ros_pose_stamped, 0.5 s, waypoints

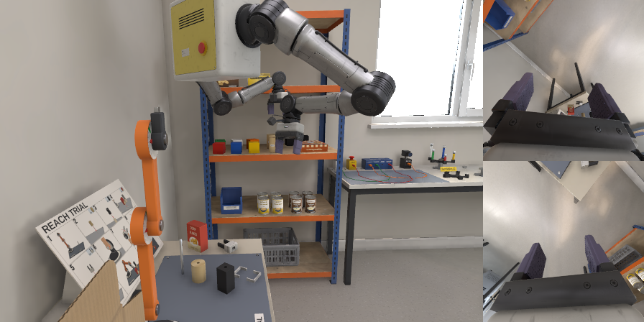R 203 -170 335, -27 -10 -96, -14 99 -6, 68. L 543 187 455, 0 0 -100, 0 -100 0, 94. Base. Camera -658 -903 536, 64 74 -21, 76 -65 -2
right_pose: {position: {x: 0.2034, y: -0.1704, z: 0.3346}, orientation: {x: 0.065, y: -0.987, z: 0.042, w: 0.138}}
right_gripper: {position: 0.0680}
left_pose: {position: {x: 0.5426, y: 0.1869, z: 0.4547}, orientation: {x: 1.000, y: 0.000, z: 0.000, w: 0.000}}
left_gripper: {position: 0.0940}
base: {forward: 0.0000, left: 0.0000, turn_left: 0.000}

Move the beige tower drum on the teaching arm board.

right_pose: {position: {x: 0.0262, y: -0.1828, z: 0.2364}, orientation: {x: 0.107, y: -0.967, z: 0.057, w: 0.224}}
left_pose: {position: {x: 0.5425, y: 0.1869, z: 0.4546}, orientation: {x: 1.000, y: 0.000, z: 0.000, w: 0.000}}
base: {forward: -0.0002, left: -0.0002, turn_left: 0.000}
